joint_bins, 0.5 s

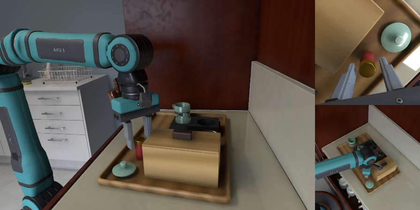R joints 11 -10 105 0 85 -151, 543 -91 59, 0 0 -100, -64 -77 0, 42. Camera 736 -555 311, -27 91 -30, 96 27 -6

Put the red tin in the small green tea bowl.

128 128 128 128 128 128 49
